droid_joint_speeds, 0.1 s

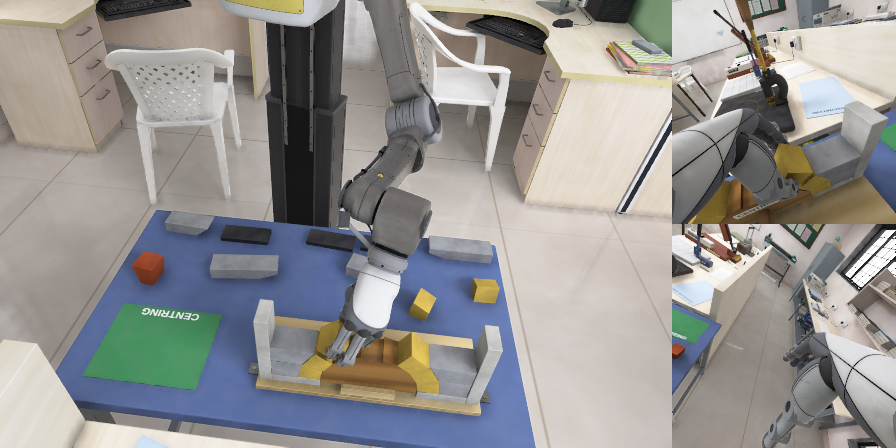R joints 44 106 -33 122 -93 60 -140, 488 -376 495, 0 0 -100, 100 0 0, 104, tips 9 -10 133, 25 112 135, 7 113 135, -11 113 131. L joints 19 30 0 81 35 -59 24, 691 448 129, 9 -33 -94, -96 -30 1, 42, tips 14 -21 134, 26 -79 136, 7 -79 135, -11 -47 60. Torso joints 906. Base. Camera 1141 606 799, -70 -27 -66, -39 92 4

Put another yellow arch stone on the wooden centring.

[0.00, 0.00, 0.00, 0.00, 0.00, 0.00, 0.00, 0.00, 0.000, 0.000, 0.000, 0.000, 0.000, 0.000, 0.000, 0.000, 0.000, 0.000, 0.000, 0.000, -0.03, -0.05, 0.03, -0.05, -0.01, 0.06, 0.05, 0.73, 0.000, 0.000, 0.000, 0.000, 0.000, 0.000, 0.000, 0.000, 0.000, 0.000, 0.000, 0.000, 0.000, 0.000, 0.000, 0.00]
